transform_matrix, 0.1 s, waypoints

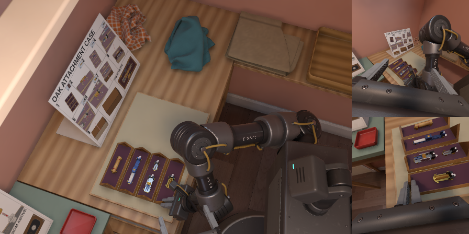R 461 -48 40, 63 -10 -77, -16 -99 0, 6. L 387 90 409, 42 -83 -37, -90 -42 -8, 110. Camera 381 379 1461, 6 -48 -88, -99 -15 2
right matrix: 0.755 -0.164 0.635 0.461 -0.127 -0.986 -0.104 -0.048 0.643 -0.002 -0.766 0.040; gripper: 0.006
left matrix: 0.087 -0.904 0.419 0.387 -0.364 -0.420 -0.831 0.090 0.927 -0.081 -0.366 0.409; gripper: 0.110

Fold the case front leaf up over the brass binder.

right matrix: 0.775 -0.164 0.611 0.462 -0.130 -0.986 -0.100 -0.047 0.619 -0.002 -0.786 0.041; gripper: 0.008
left matrix: 0.091 -0.898 0.429 0.387 -0.363 -0.432 -0.826 0.090 0.927 -0.081 -0.366 0.409
